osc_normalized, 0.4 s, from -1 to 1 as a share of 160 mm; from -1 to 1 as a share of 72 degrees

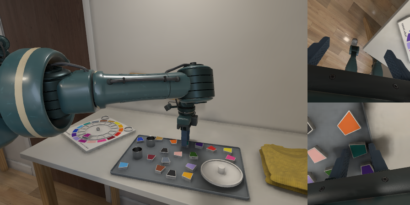R 386 -574 29, 0 -1 -100, 92 -40 0, 39. L 499 161 221, 0 0 -100, 0 -100 0, 110. Base. Camera -356 -425 450, 95 -2 -32, -3 -100 -2

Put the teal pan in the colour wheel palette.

[0.000, -0.001, -0.028, 0.000, 0.000, 0.000, 0.28, 0.000, 0.000, 0.000, 0.000, 0.000, 0.000, -1.00, 0.000, 0.000, 0.000]
